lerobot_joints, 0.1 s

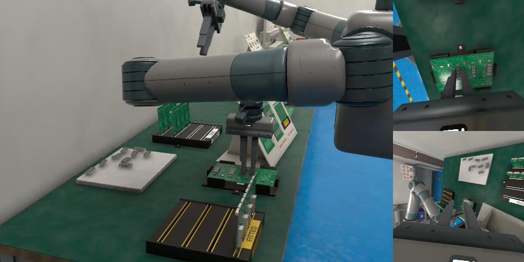R joints 97 52 -78 84 -47 87 30, 615 -235 368, -11 70 -71, 11 -70 -71, 30. L joints 84 8 -102 125 -107 79 39, 376 -66 43, 2 -9 -100, 98 18 1, 15. Torso joints 669. Base. Camera 5 987 516, 44 -85 -30, -89 -46 1
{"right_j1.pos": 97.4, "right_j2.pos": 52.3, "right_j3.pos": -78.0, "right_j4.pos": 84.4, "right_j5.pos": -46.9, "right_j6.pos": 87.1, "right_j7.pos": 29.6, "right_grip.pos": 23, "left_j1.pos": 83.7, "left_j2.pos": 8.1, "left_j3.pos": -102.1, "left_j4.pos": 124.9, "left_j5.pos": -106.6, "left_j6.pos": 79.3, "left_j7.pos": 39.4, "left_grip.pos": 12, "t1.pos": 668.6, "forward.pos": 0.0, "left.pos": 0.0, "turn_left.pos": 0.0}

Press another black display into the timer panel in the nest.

{"right_j1.pos": 97.5, "right_j2.pos": 52.3, "right_j3.pos": -78.0, "right_j4.pos": 84.4, "right_j5.pos": -46.9, "right_j6.pos": 87.1, "right_j7.pos": 29.6, "right_grip.pos": 23, "left_j1.pos": 84.1, "left_j2.pos": 5.5, "left_j3.pos": -102.7, "left_j4.pos": 121.8, "left_j5.pos": -103.0, "left_j6.pos": 81.3, "left_j7.pos": 38.0, "left_grip.pos": 0, "t1.pos": 668.4, "forward.pos": 0.1, "left.pos": 0.2, "turn_left.pos": 0.0}
